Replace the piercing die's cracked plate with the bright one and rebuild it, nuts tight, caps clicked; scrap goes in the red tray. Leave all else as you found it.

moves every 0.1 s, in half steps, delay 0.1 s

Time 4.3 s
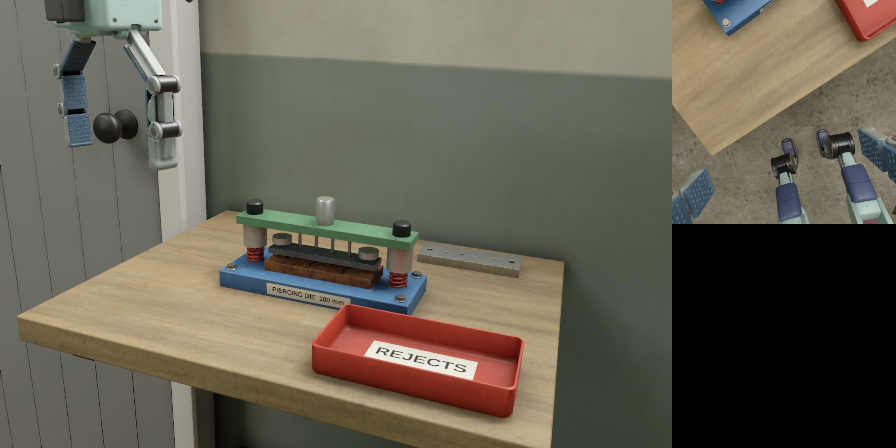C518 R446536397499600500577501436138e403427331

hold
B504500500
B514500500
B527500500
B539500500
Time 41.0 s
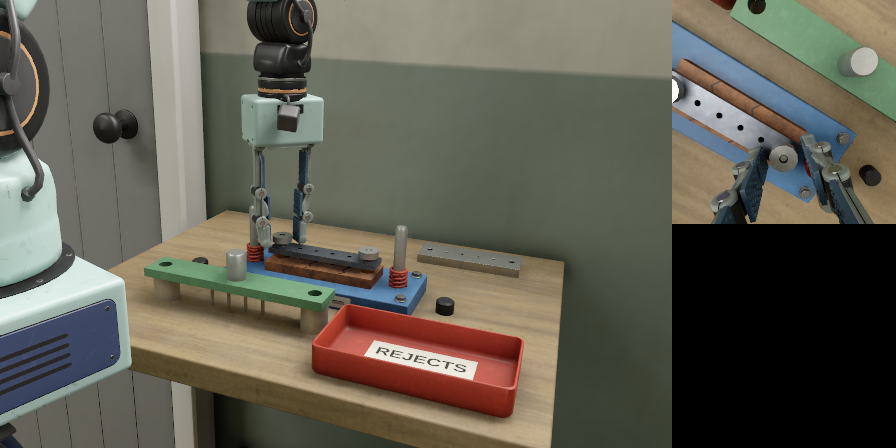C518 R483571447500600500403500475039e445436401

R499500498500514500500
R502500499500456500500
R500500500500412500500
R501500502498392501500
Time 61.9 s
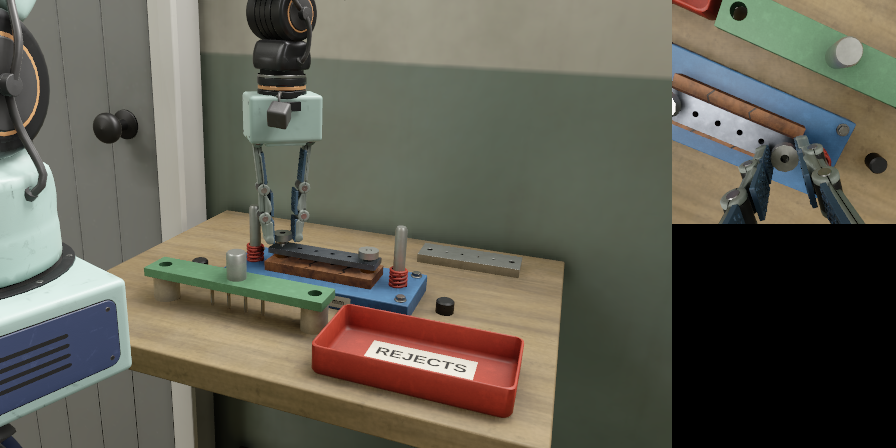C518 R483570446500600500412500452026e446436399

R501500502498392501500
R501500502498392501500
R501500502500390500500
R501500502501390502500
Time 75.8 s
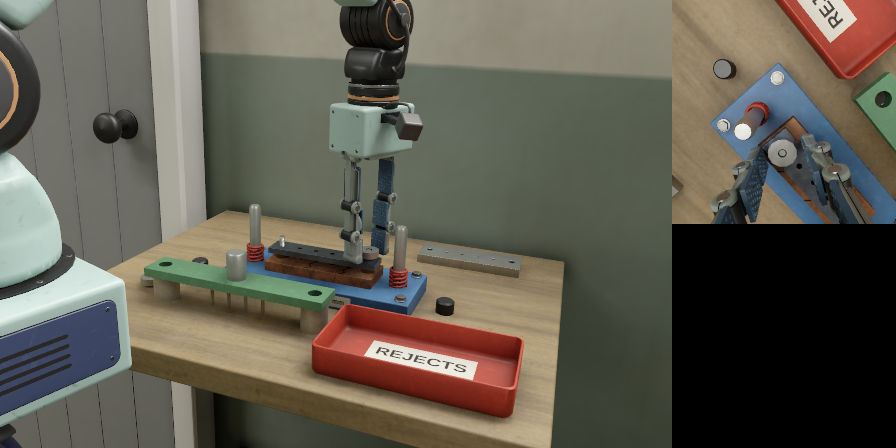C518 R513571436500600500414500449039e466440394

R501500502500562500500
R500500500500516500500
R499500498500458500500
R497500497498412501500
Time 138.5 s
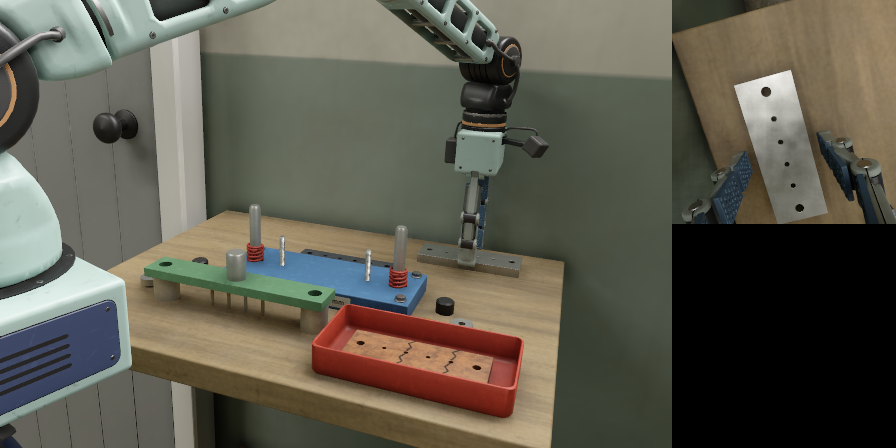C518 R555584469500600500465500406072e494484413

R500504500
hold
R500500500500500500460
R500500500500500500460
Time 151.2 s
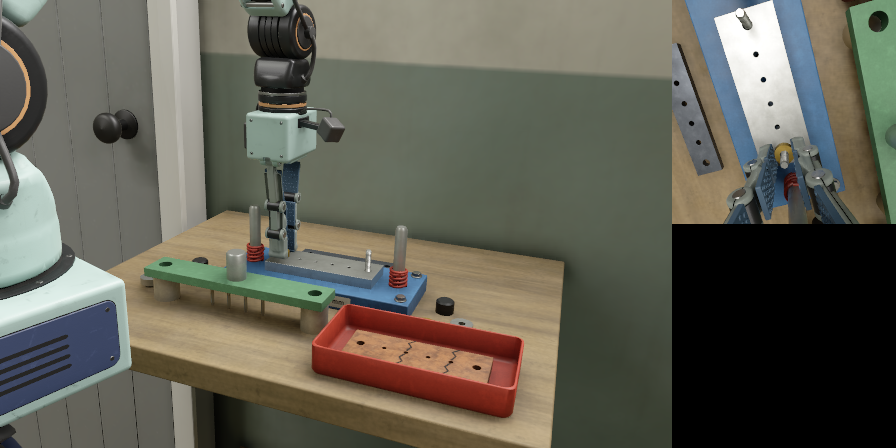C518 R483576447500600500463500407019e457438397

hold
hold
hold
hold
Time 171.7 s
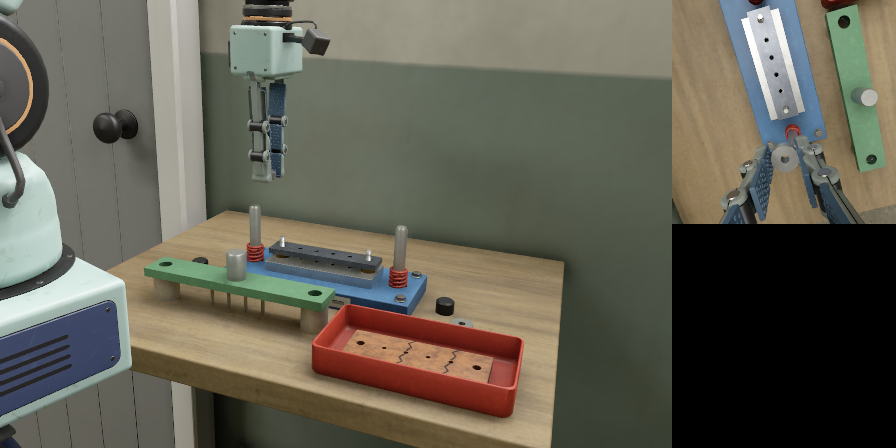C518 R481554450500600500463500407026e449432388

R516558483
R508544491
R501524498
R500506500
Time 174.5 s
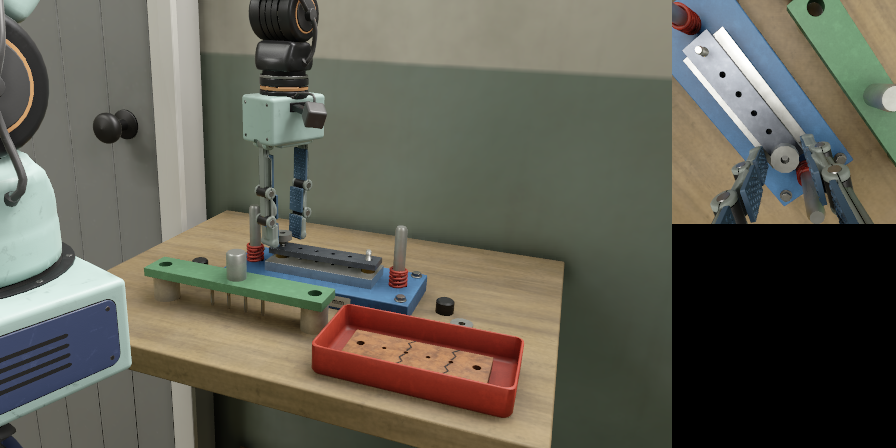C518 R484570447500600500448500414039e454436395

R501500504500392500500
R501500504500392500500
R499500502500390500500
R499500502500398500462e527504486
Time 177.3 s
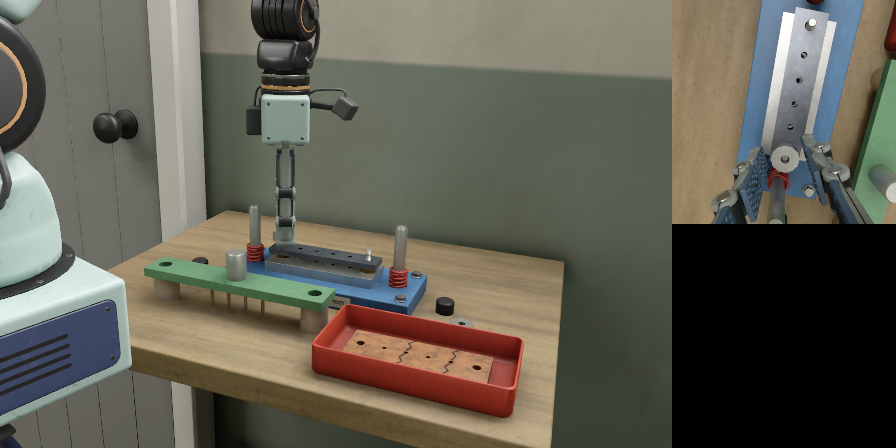C518 R484570447500600500528500404039e459436392

R498502501500436500500
R501502502500486500500
R502500499500544500500
R503500497500588500500
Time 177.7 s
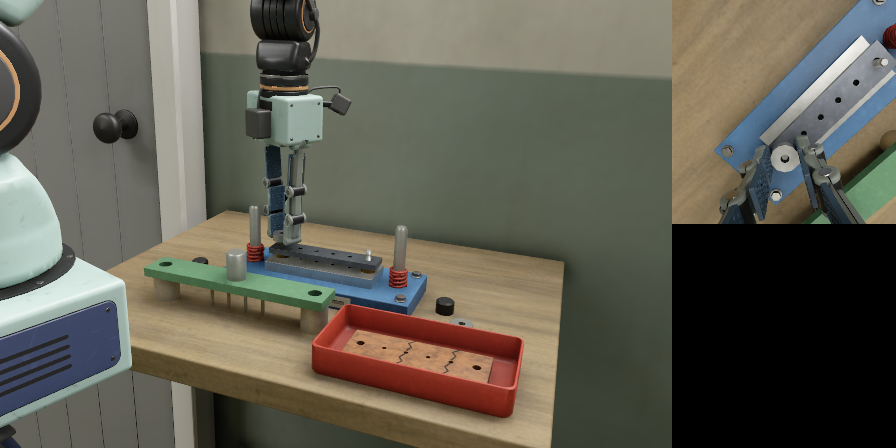C518 R484570448500600500557500418027e461437392

R501500498500606500500
R501500496500612500500
R501500496502610499500
R499500496500608500500
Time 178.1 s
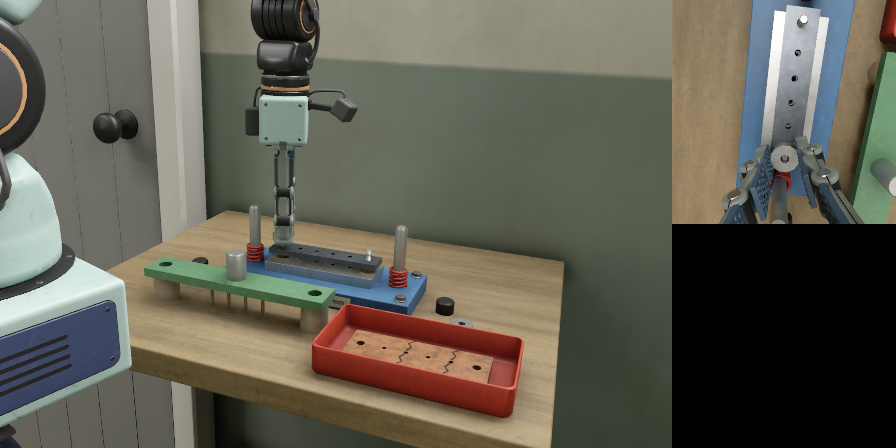C518 R484570447499600500481500402025e455436394

R499500496500610500500
R499498498499610498500
R499498498499608498500
R499498498500600500500
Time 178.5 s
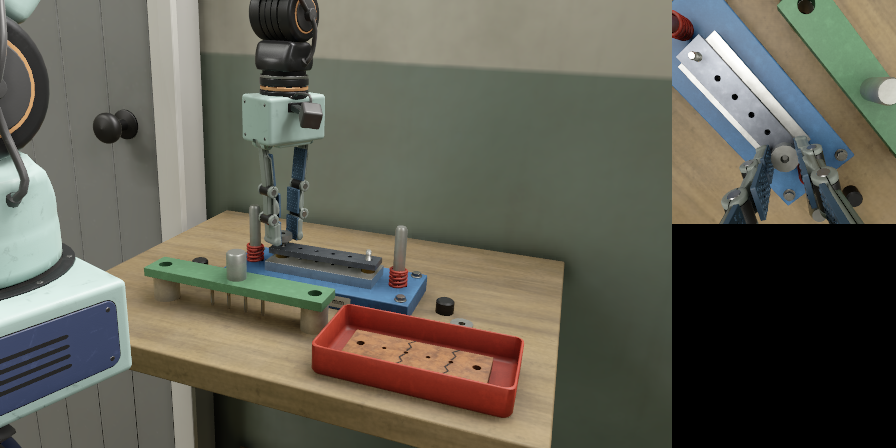C518 R484570446500600500415500448025e450436397

R499498498500564500500
R500498500499514498514
R502498499499458498500e514498492
R504498501500412500500
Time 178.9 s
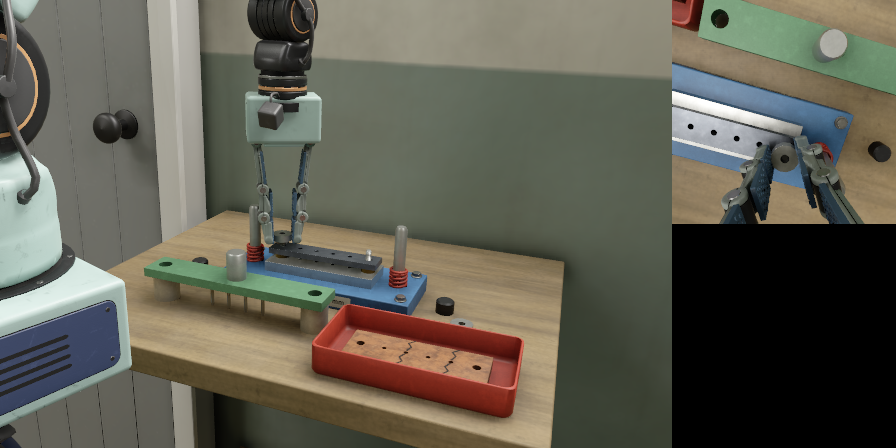C518 R483570446500600500403500477027e449436397

R502500501500394500500
R501502502500392500500
R501500502500392500500
R501500504500390500500
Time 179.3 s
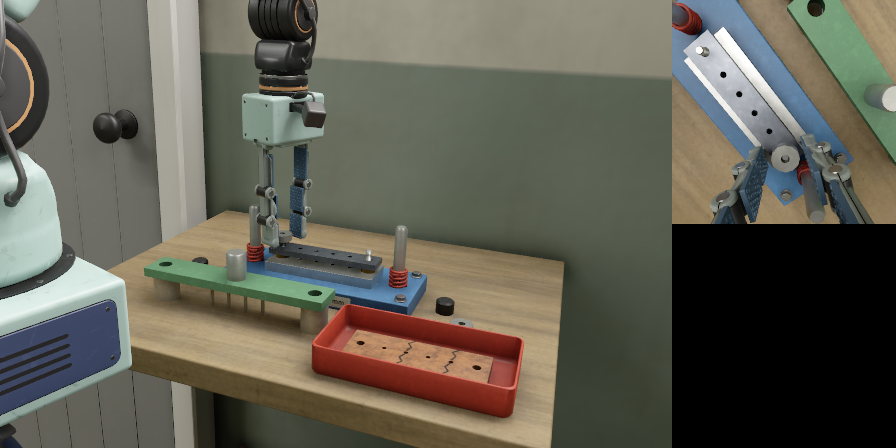C518 R484570447500600500448500415039e454436395

R501500504498392501500
R499500502498390501500
R499500502500392500500
R499500502500400500461
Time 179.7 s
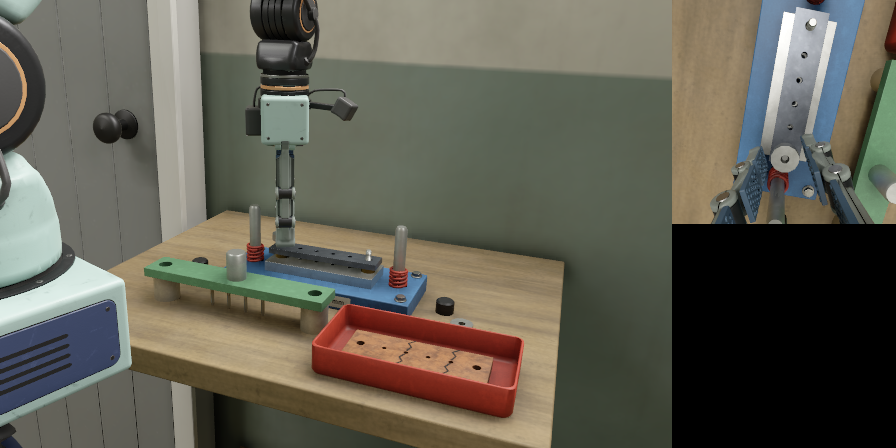C518 R484570447500600500529500404039e459436392

R501500502500436500500
R500500500500486500500
R501500498500544500500
R501500498500588500500
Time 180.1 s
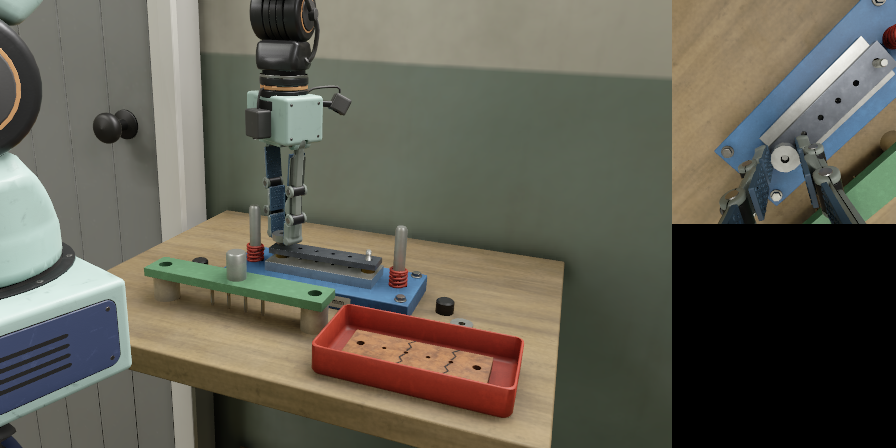C518 R484570448500600500557500418027e460436392

R501500496500608500500
R501500496500610500500e481498508
R499500496500610500500
R499500496502610499500
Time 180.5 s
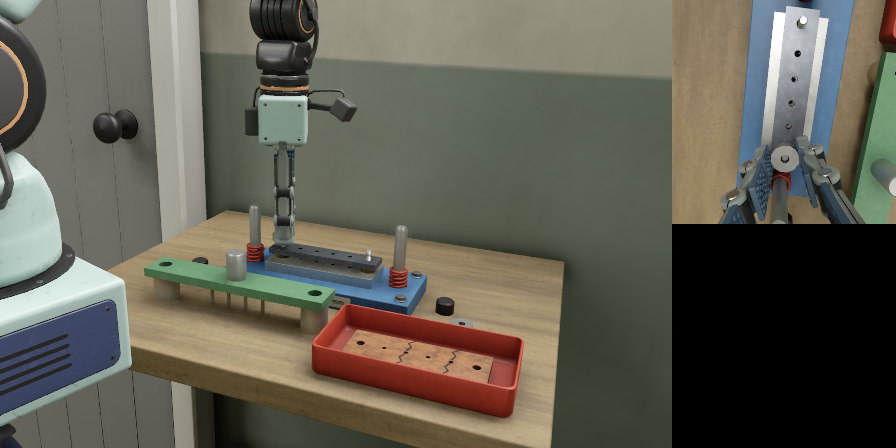C518 R484570447500600500481500402027e455436394

R499500496502608499500
R499500498502608499500
R498500499500608500500
R498500499500602500500
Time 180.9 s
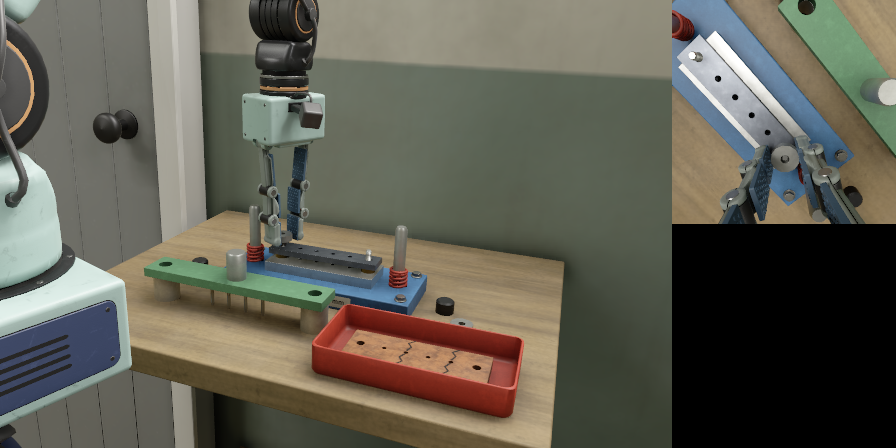C518 R484570446500600500414500448027e450436397

R500500500502562499500
R500500500500520500500
hold
R500500500499500498500
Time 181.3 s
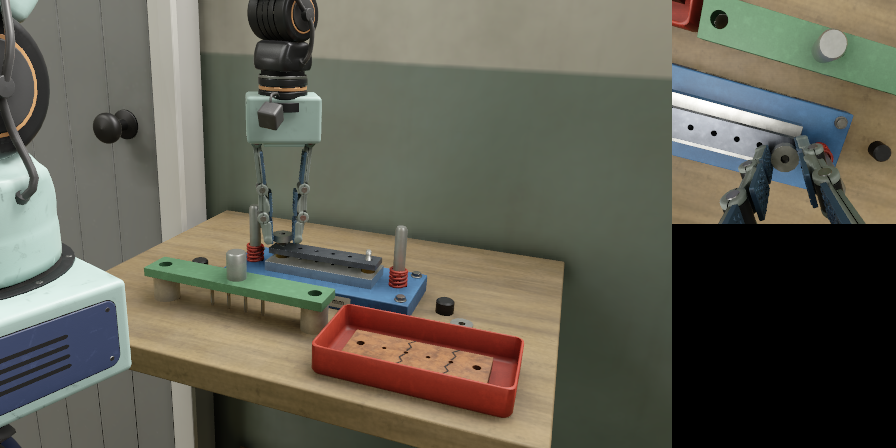C518 R483570446499600500401499484027e448436398

hold
hold
R502500501500454500512
R502500501500408500500
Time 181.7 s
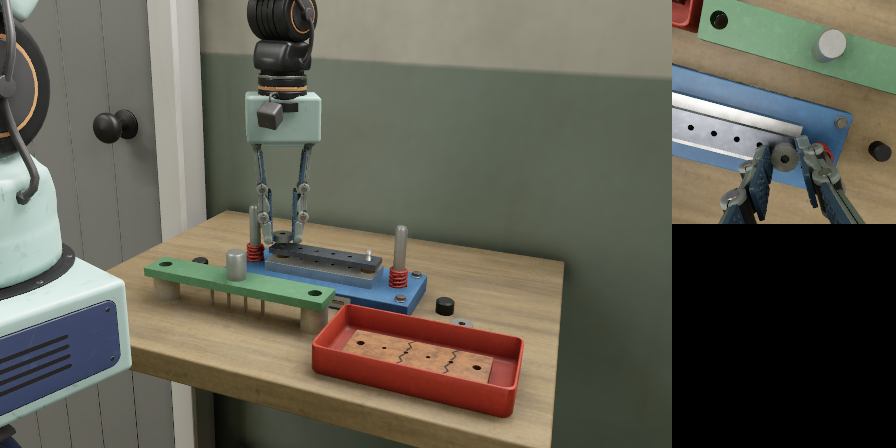C518 R483570446500600500402500480028e449436398

R502500501499392498500
R502500501499392498500
R502500501500390500500
R503500503500392500500e531502484
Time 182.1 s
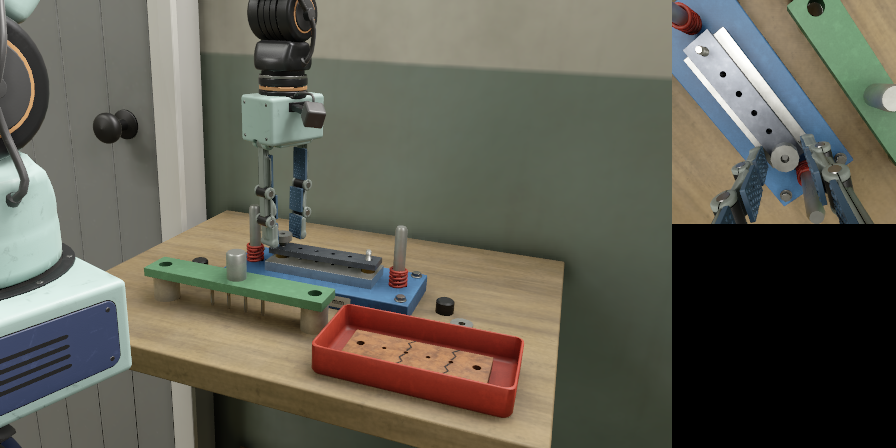C518 R484570447500600500448500415039e454436395

R501500504500392500500
R499500502498390501500
R499500502498392501500
R499500502500400500461
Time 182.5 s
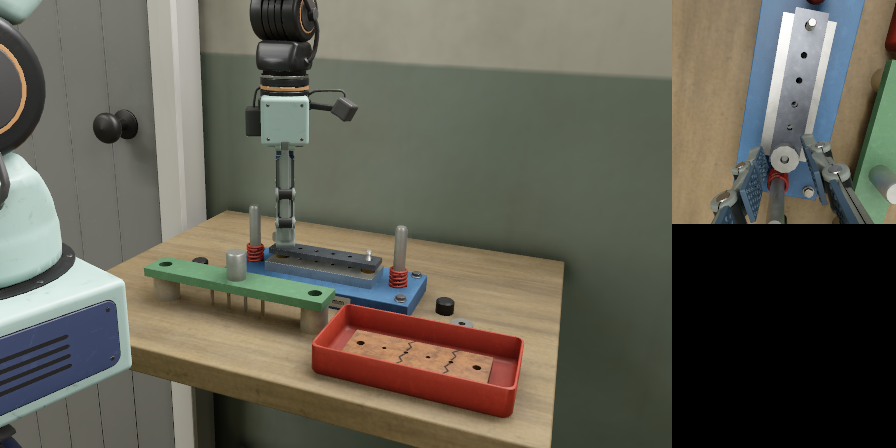C518 R484570447500600500529500404039e459436392

R501500502500436500500
R500500500500486500500
R500500500500544500500
R501500498500590500500
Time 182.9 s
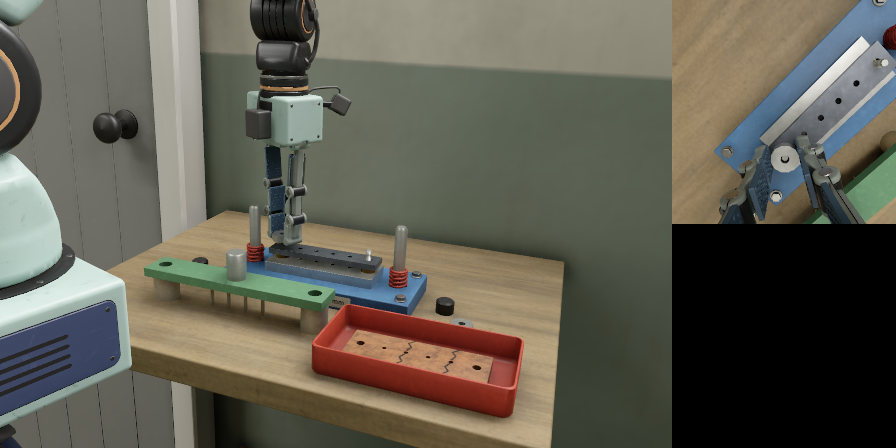C518 R484570448500600500557500418027e460436392

R501500496500608500500
R501500496500608500500
R501500496500608500500
R499500496502610499500
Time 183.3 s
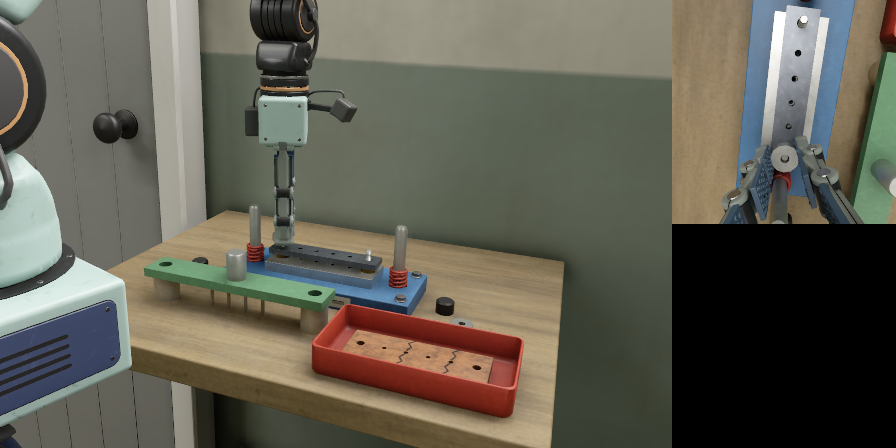C518 R484570447500600500481500402025e455436395

R499500496502608499500
R499500498500608500500e481498508
R499500498500610500500
R499500498502602499500
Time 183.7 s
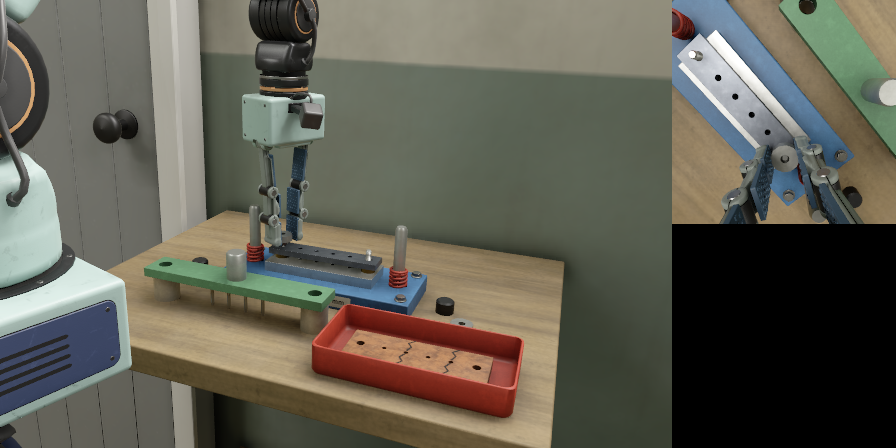C518 R484571446499600500415499448025e450436397

R499500498500562500500
R500500500500516500514
R502500499499458498500
R502500501499412498500
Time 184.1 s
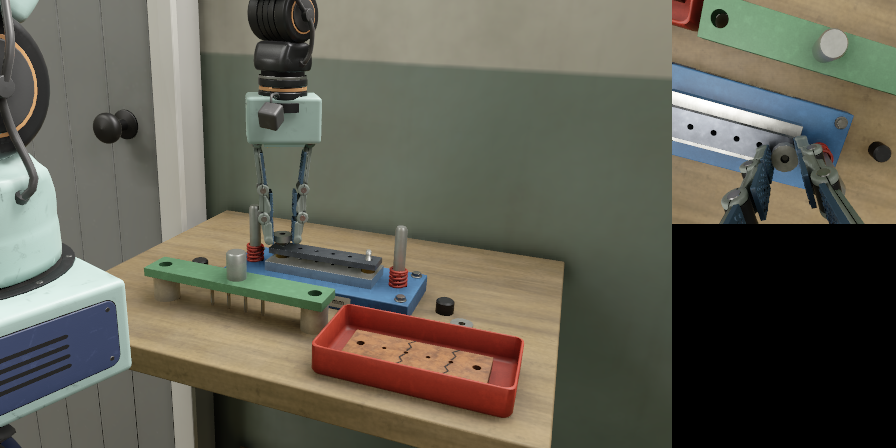C518 R483571446500600500402500478027e449436398

R502500501500394500500
R503498503500390500500
R503500503498390501500
R501500502498390501500
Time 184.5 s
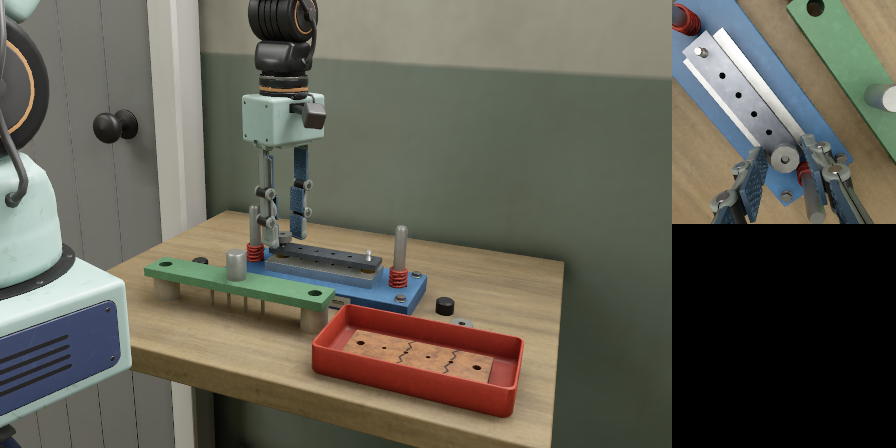C518 R484570447500600500448500415039e454436395

R501500502500390500500
R499500502500390500500e529502485
R499500502500390500500
R501500504500400500461
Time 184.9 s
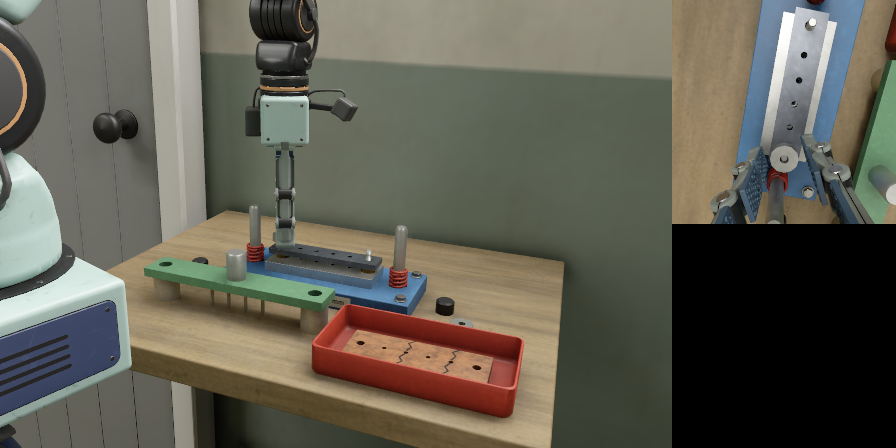C518 R484570447500600500529500404039e459436392

R499500502500438500500
R500500500500486500500
R499500498500542500500
R501500498500588500500
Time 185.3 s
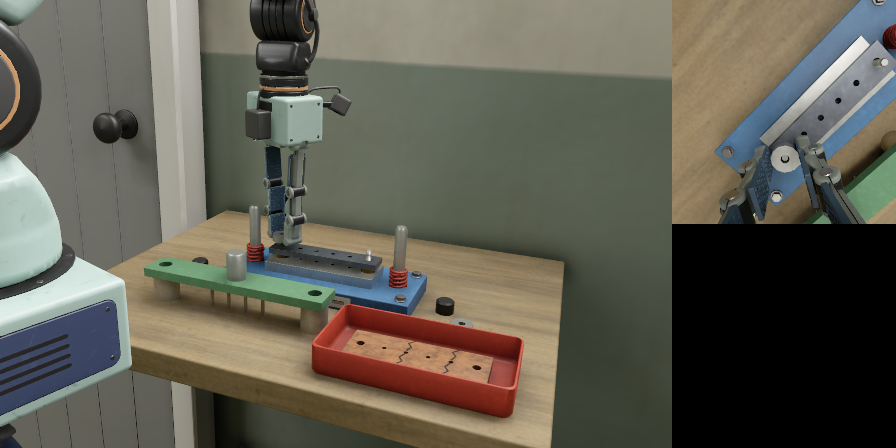C518 R484570448500600501557500418027e460436392

R501500496500608500500
R501500496500610500500
R499500496500608500500
R499500496500610500500
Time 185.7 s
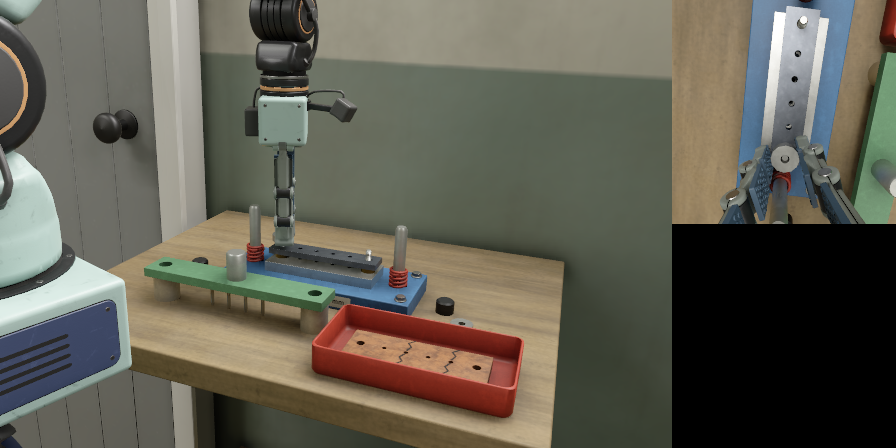C518 R484570447500600500481500402027e455436395

R499500496502610499500
R498500499502610499500
R498500499502608499500e484500509
R498500499500600500500
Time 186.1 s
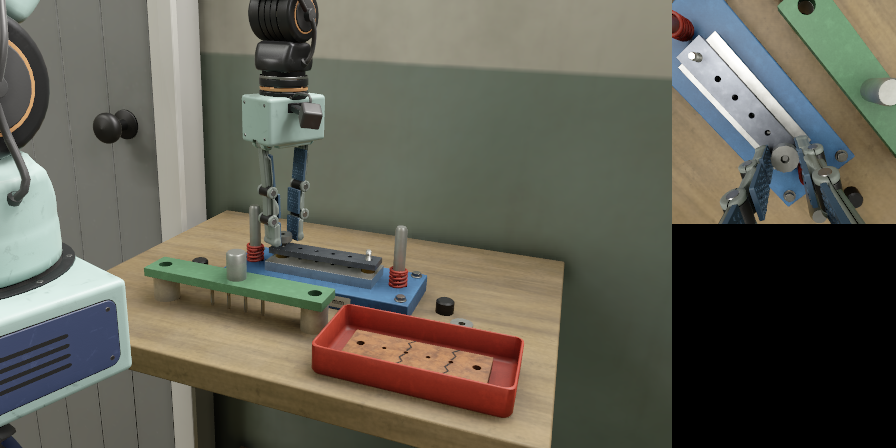C518 R484571446500600500414500448027e450436397

R500500500500564500500
R500500500502514499512
R502500501500458500500
R502500501500412500500
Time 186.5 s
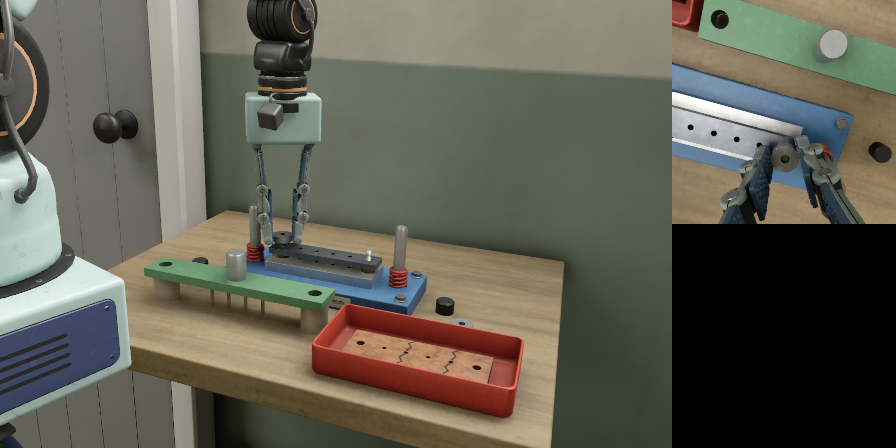C518 R483571446500600500403500478032e449436398

R502500501500394500500
R502500501500392500500
R501500504500392500500
R501500502500390500500
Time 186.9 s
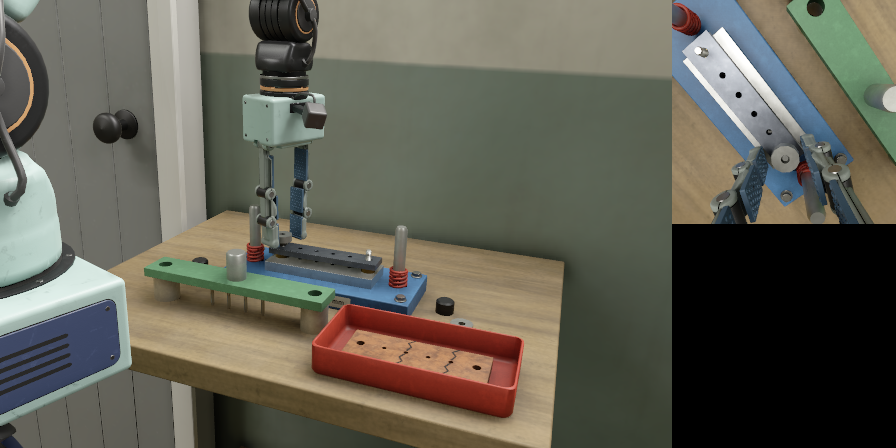C518 R484571447500600500448500415039e454436395

R501500502500390500500
R501500502500390500500
R501500504499392498500
R499500502499398498461
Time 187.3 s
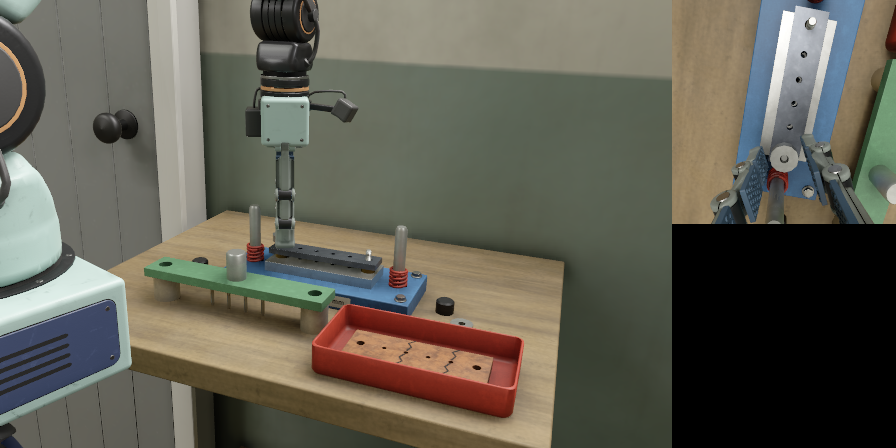C518 R484571447500600500528500404039e459436392

R499500502498436501500
R500500500498486501500
R500500500500544500500
R501500496502588499500e487498504
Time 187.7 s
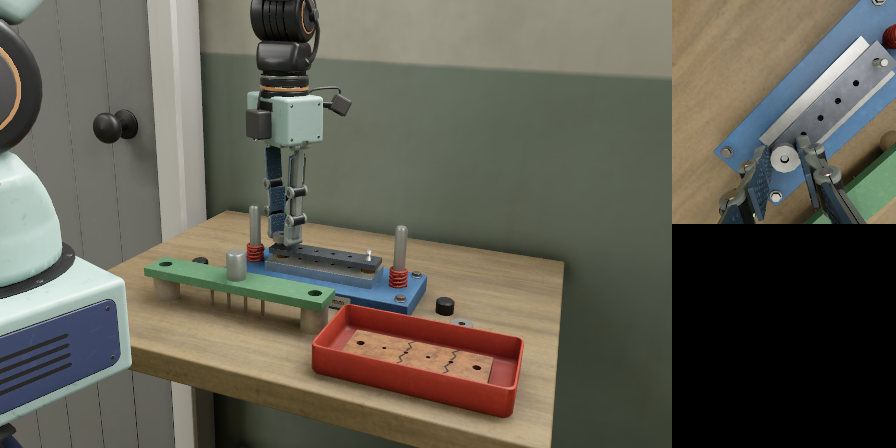C518 R484571448500600500557500418027e460436392

R501500496502606499500
R501500496501610502500
R501500496501610502500
R499500496500608500500
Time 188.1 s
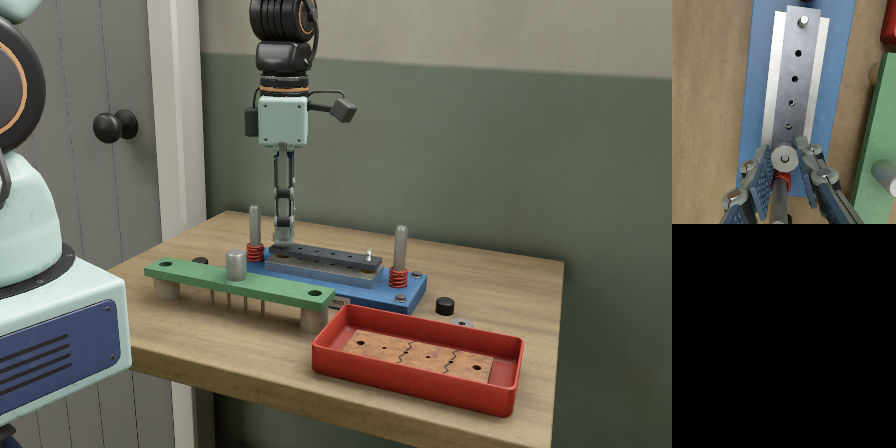C518 R484571447499600500481500402025e456436394

R499500496499608498500
R499500498500608500500
R498500499500610500500
R498500499499602498500
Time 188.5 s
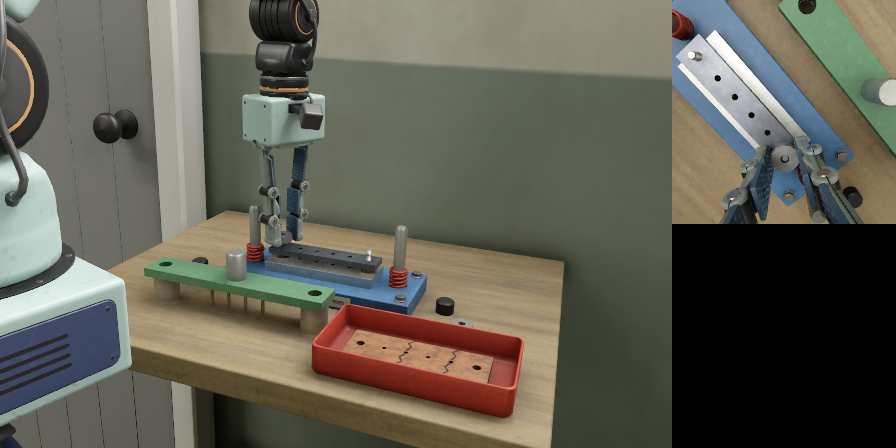C518 R484571446499600500415499448025e450436397

R500500500499562498500
R500500500500522500500
hold
hold
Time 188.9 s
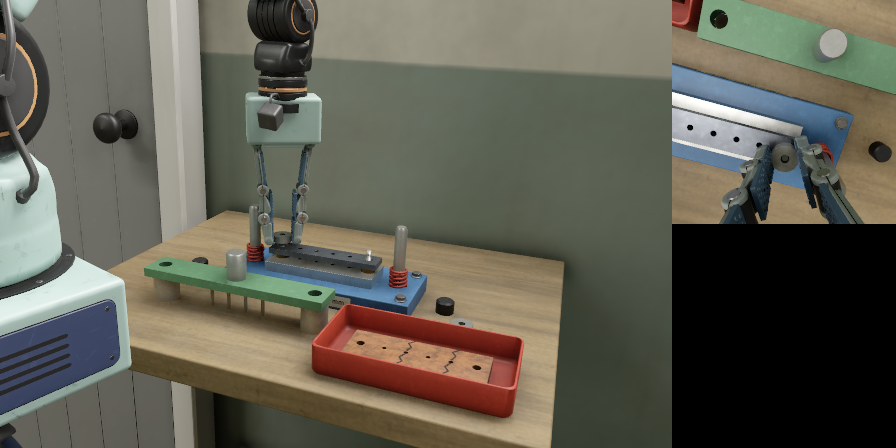C518 R483571446499600500401499485025e448436399

R502500501500452500514
R502500501499406498500
R502500501499392498500
R502500501500390500500
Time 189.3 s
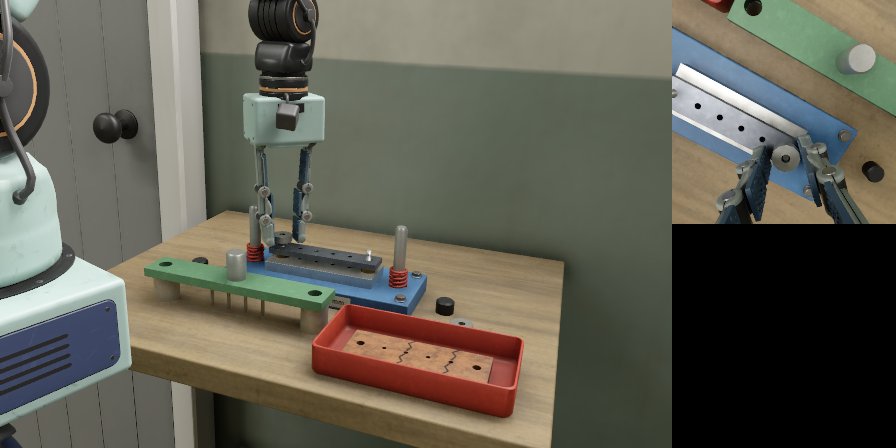C518 R484571446500600500418500443039e451436397

R502500501500390500500e530502483
R501500502500390500500
R501500504498392501500
R499500504498392501500
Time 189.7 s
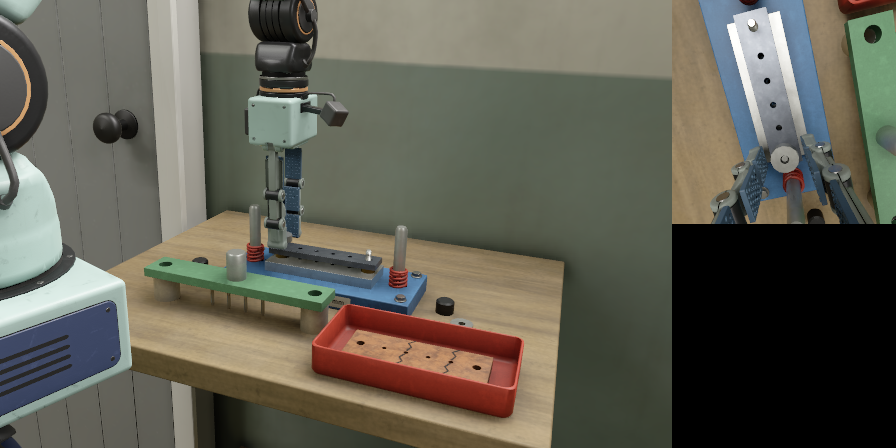C518 R484571447500600500487500401039e457436394

R499500502500390500500
R501500502500400500461
R501500502500438500500
R500500500500486500500
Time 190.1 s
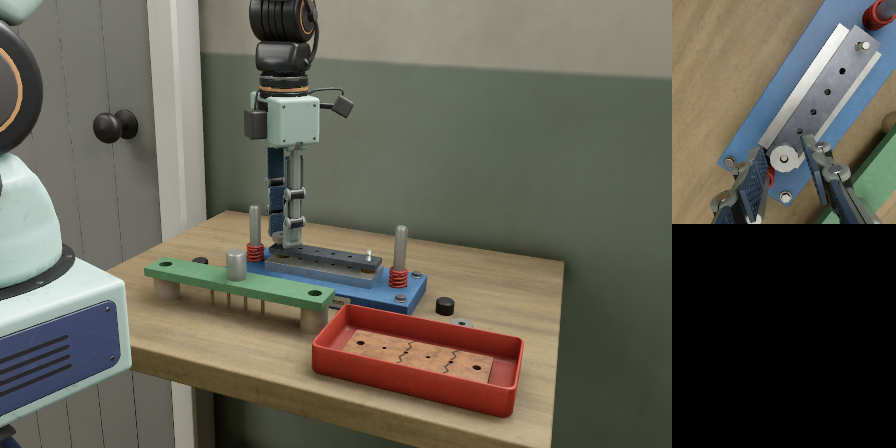C518 R484571448500600500559500419034e461437391

R499500498500542500500
R501500496501588502500
R501500496501608502500
R499500496500610500500
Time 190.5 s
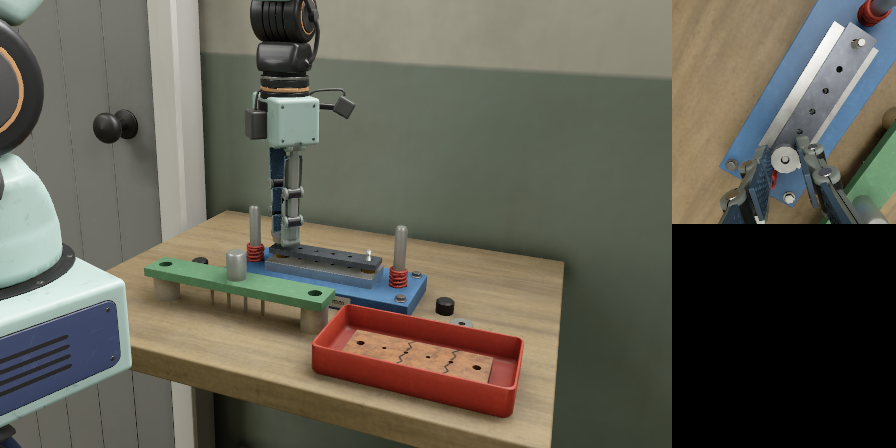C518 R484571447500600500523500403027e458436393

R499500496500608500500
R497500497500608500500e482498510
R497500497500610500500
R498500499500610500500
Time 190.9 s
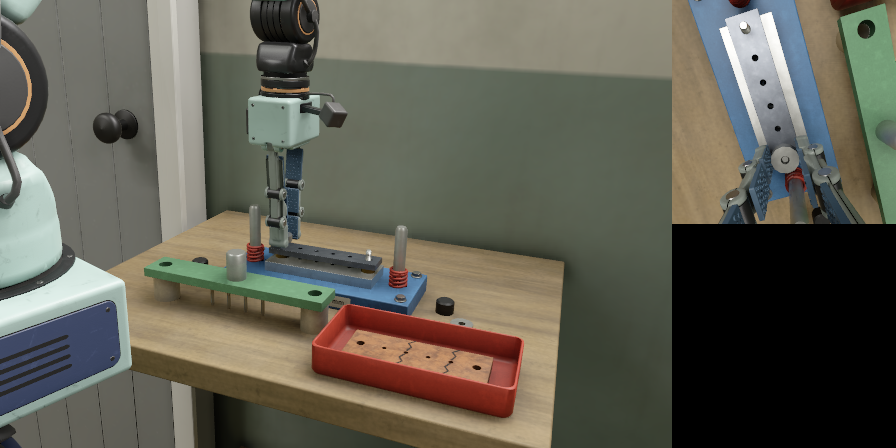C518 R484571446500600500443500418027e453436396

R498500499500610500500
R498500501500602500500
R498500501500562500500
R501498502500514500512
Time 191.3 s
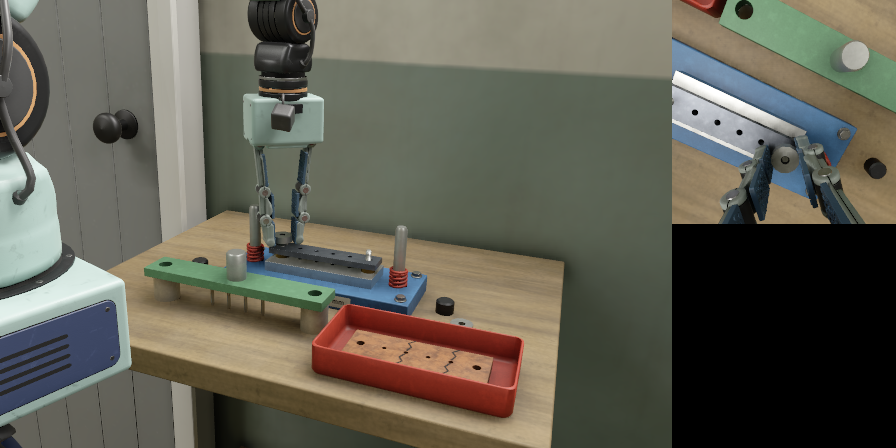C518 R483571446500600500402500480027e448436398

R502500501500458500500
R502500501500412500500
R502500501500394500500
R503500503500392500500
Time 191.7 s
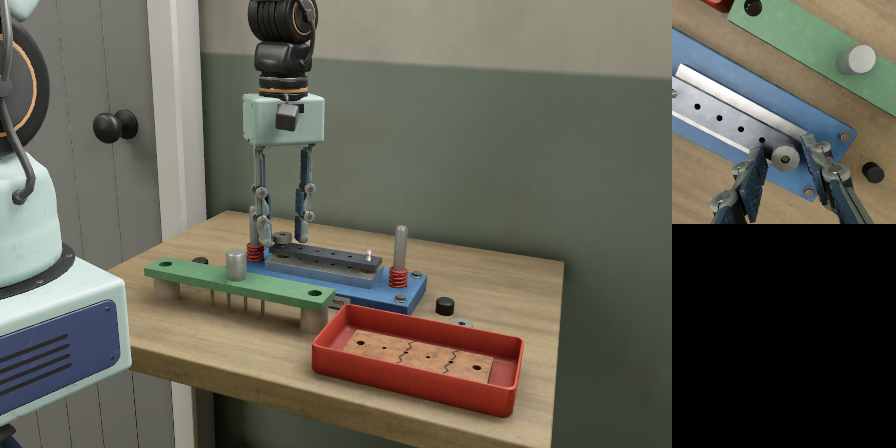C518 R484571446500600500418500443039e451436397

R502500501500390500500
R501500502500390500500
R501500502500390500500
R501500504500392500500e529504485
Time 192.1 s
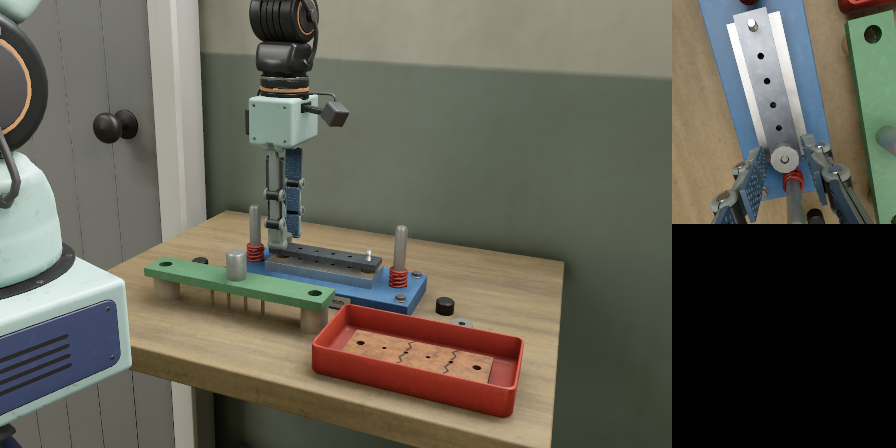C518 R484571447500600500488500401039e456436394

R499500504500392500500
R499500502500398500461
R498500501500436500500
R500500500500486500500
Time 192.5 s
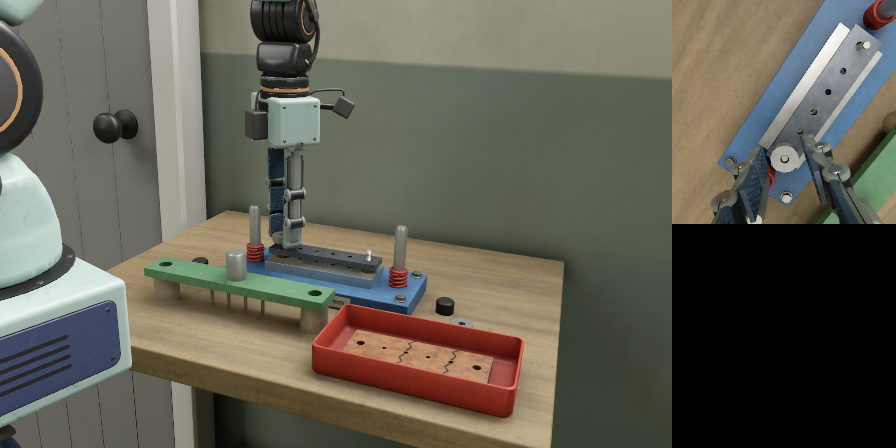C518 R484571448500600501559501420034e461437391

R500500500500544500500
R501500498500588500500
R501500498500608500500
R501500496500610500500
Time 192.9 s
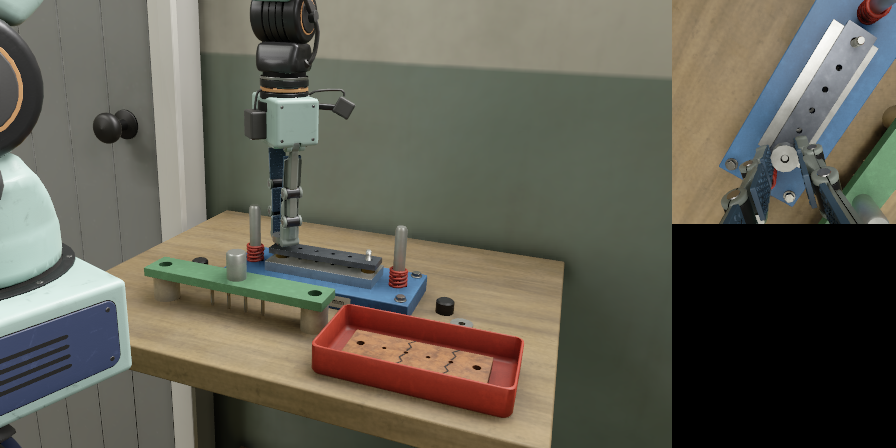C518 R484571447500600500523500403025e457436393

R501500496500610500500
R499500496500610500500
R499500496500608500500e482498510
R499500498500608500500
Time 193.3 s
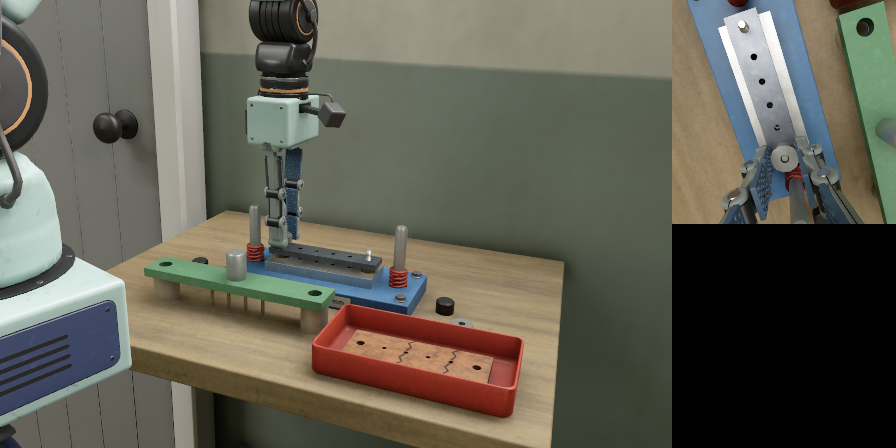C518 R484571447500600500443500418025e452436396

R499500498500610500500
R499500498500600500500
R499500498500562500500
R500500500500514500514
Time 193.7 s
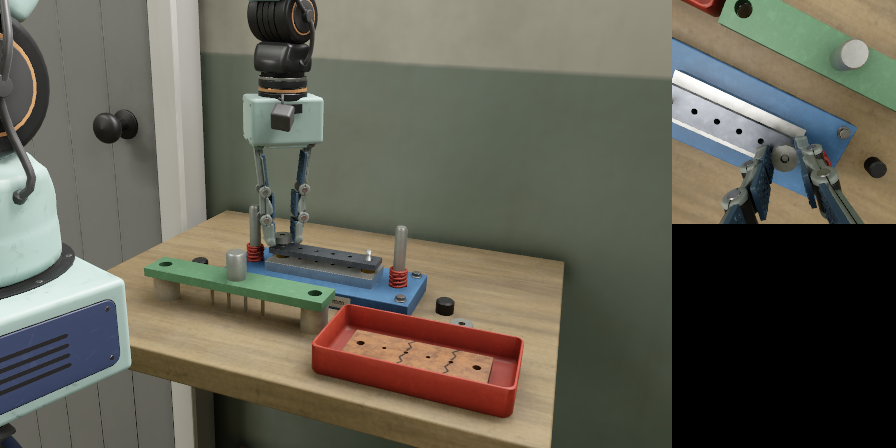C518 R483571446500600500402500480025e448436399

R502500499500458500500
R502500501500412500500
R502500501500392500500
R502500501500390500500
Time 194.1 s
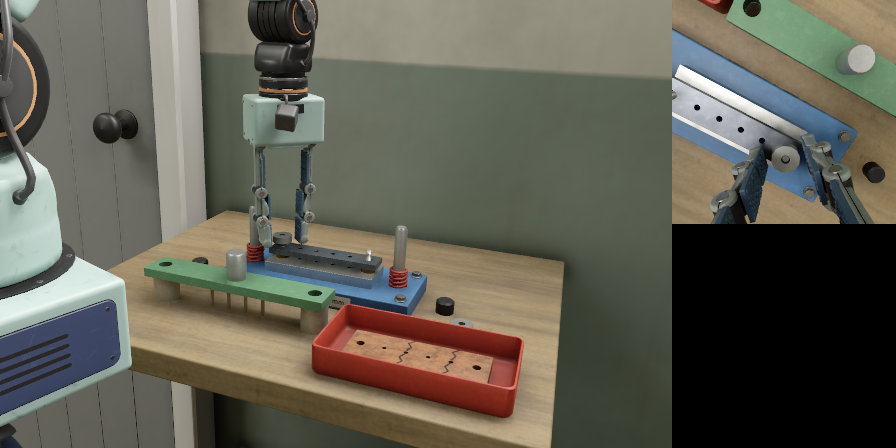C518 R484571446500600500418500443039e451436397

R501500504500392500500
R501500504500392500500
R501500502500390500500
R501500502500392500500e528502483
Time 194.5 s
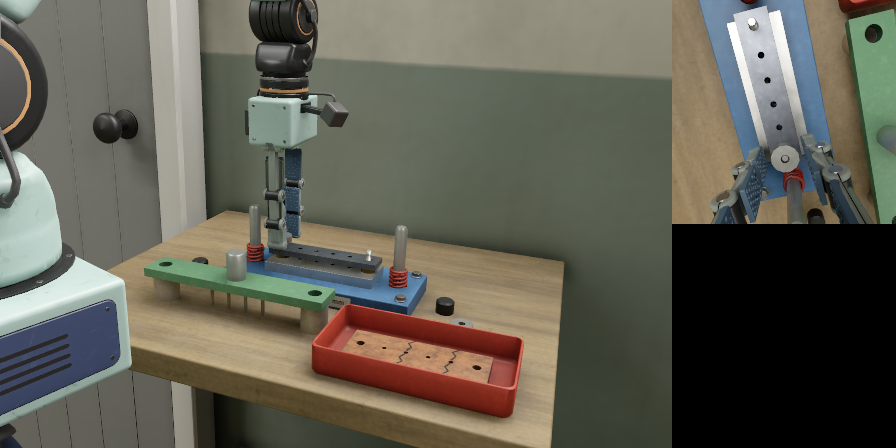C518 R484571447500600500488500401039e456436394

R499500502498392501500
R499500504498398501461
R499500502500438500500
R500500500500486500500
